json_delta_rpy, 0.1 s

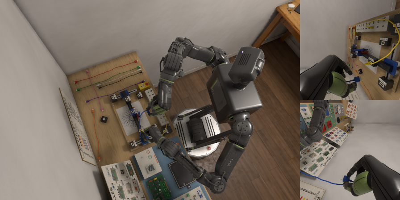R 530 122 604, 75 20 -64, -25 97 0, 6, tips 16 31 124, 16 59 126, 7 45 64, -10 43 57, -21 41 52. L 548 135 212, 69 -10 -72, 15 99 0, 11, tips 15 -28 124, 15 -66 126, 7 -43 74, -10 -40 66, -21 -39 59. Base. Camera 609 400 1424, -10 -37 -92, -98 18 3

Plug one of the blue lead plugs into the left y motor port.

{"right": {"position": {"x": 0.3, "y": 0.1, "z": -0.1}, "grip": 0.00}, "left": {"position": {"x": 5.8, "y": -1.2, "z": -1.9}, "rotation": {"roll": 1.3, "pitch": -0.1, "yaw": -1.8}, "grip": 0.13}}
